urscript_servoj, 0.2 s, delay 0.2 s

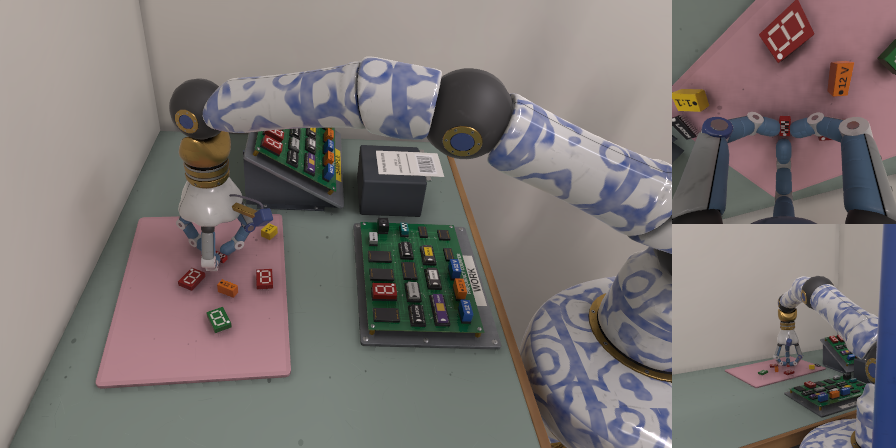R joints 7 62 -14 46 13 74 -49, 677 -139 15, 0 -1 -100, 86 51 -1, 16, tips 0 -14 133, 13 9 131, -16 9 132. Torso joints 483. Base. Camera 534 484 594, -5 -78 -63, -100 1 6
servoj([0.1239, 1.0745, -0.2503, 0.7962, 0.2225, 1.2922, -0.8478])
rq_move(227)
set_thumb([0.000, -0.014, 0.133])
set_index([0.013, 0.009, 0.131])
set_middle([-0.016, 0.009, 0.132])
set_torso([0.483])
set_base([0.000, 0.000, 0.0000])

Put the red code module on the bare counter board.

servoj([0.1270, 1.0498, -0.2504, 0.7612, 0.2160, 1.3505, -0.8419])
rq_move(254)
set_thumb([0.000, -0.010, 0.131])
set_index([0.011, 0.006, 0.129])
set_middle([-0.016, 0.008, 0.132])
set_base([0.000, 0.000, 0.0001])
